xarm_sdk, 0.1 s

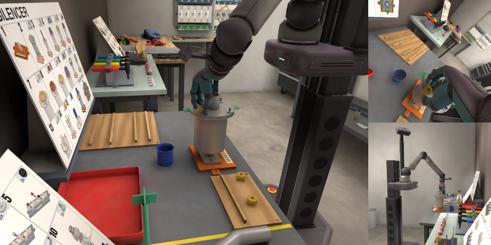R 448 223 197, 0 0 -100, 20 -98 0, 34, tips 16 22 124, 25 71 125, 5 70 125, -10 42 58, -22 40 52. Base. Camera 600 894 469, -14 -90 -42, -99 14 2
arm.set_servo_cartesian([448.4, 222.8, 196.6, 180.0, -0.1, 11.5])
arm.set_gripper_position(304)
arm.move_thumb(16.0, 21.5, 124.2)
arm.move_index(24.9, 71.3, 125.0)
arm.move_middle(5.1, 70.5, 124.9)
arm.move_ring(-9.8, 41.5, 57.6)
arm.move_little(-21.8, 40.2, 52.3)
base.move(0.0, 0.0, 0.0)

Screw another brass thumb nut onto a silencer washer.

arm.set_servo_cartesian([448.5, 223.1, 196.1, 180.0, 0.0, 11.2])
arm.set_gripper_position(319)
arm.move_thumb(15.0, 21.5, 124.2)
arm.move_index(23.9, 71.3, 125.0)
arm.move_middle(5.7, 72.2, 125.4)
arm.move_ring(-9.8, 40.7, 62.2)
arm.move_little(-21.6, 39.3, 55.7)
